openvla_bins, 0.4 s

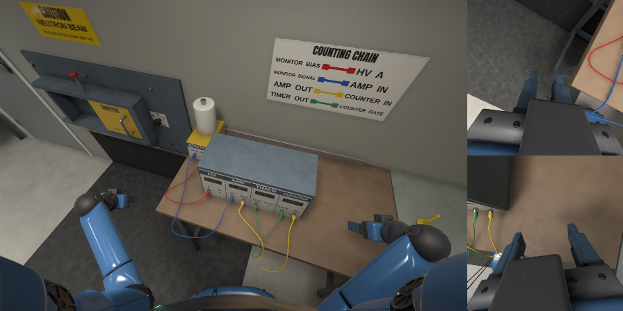R 422 230 666, 1 18 98, 100 4 -2, 70. L -434 180 844, 1 14 99, 100 0 -1, 26. Base. Head 0 52. Camera 876, -1 -62 -79

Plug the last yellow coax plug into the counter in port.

145 137 109 136 125 120 190 128 128 128 128 128 128 69 128 128 128 128 128
